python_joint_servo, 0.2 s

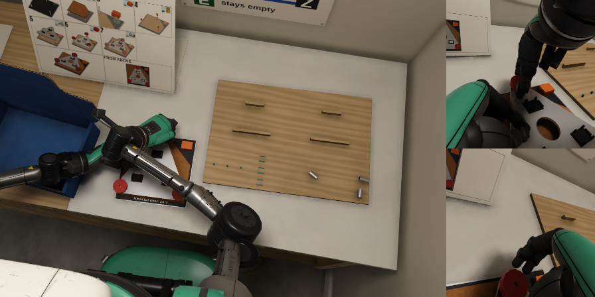R joints 47 10 -69 85 9 -101 97, 486 -14 51, 0 0 -100, 78 -62 0, 42, tips 14 17 125, 24 73 126, 6 74 126, -10 43 56, -22 42 51. L joints 57 55 -99 103 -6 2 128, 401 37 43, -19 -77 -61, -97 24 -1, 0, tips 16 -50 122, 17 -56 127, 6 -45 63, -10 -43 56, -22 -42 51. Torso joints 365. Base. Camera 124 -239 1146, 30 4 -95, 12 -99 0
right.servo_j([0.821, 0.180, -1.201, 1.475, 0.151, -1.763, 1.697])
right.gripper.move(0.042)
right.move_thumb(0.014, 0.017, 0.125)
right.move_index(0.024, 0.073, 0.126)
right.move_middle(0.006, 0.074, 0.126)
right.move_ring(-0.010, 0.043, 0.056)
right.move_little(-0.022, 0.042, 0.051)
left.servo_j([0.993, 0.957, -1.727, 1.798, -0.098, 0.033, 2.238])
left.gripper.move(0.000)
left.move_thumb(0.016, -0.050, 0.122)
left.move_index(0.017, -0.056, 0.127)
left.move_middle(0.006, -0.045, 0.063)
left.move_ring(-0.010, -0.043, 0.056)
left.move_little(-0.022, -0.042, 0.051)
torso.move(0.365)
base.move(0.000, 0.000, 0.000)

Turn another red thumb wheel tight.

right.servo_j([0.823, 0.196, -1.206, 1.491, 0.157, -1.739, 1.666])
right.gripper.move(0.041)
right.move_thumb(0.014, 0.018, 0.125)
right.move_index(0.024, 0.074, 0.126)
right.move_middle(0.006, 0.074, 0.125)
right.move_ring(-0.010, 0.042, 0.061)
right.move_little(-0.021, 0.040, 0.056)
left.servo_j([0.990, 0.945, -1.741, 1.779, -0.099, 0.027, 2.237])
left.move_thumb(0.021, -0.084, 0.100)
left.move_index(0.026, -0.009, 0.096)
left.move_middle(0.006, -0.045, 0.062)
left.move_ring(-0.010, -0.043, 0.055)
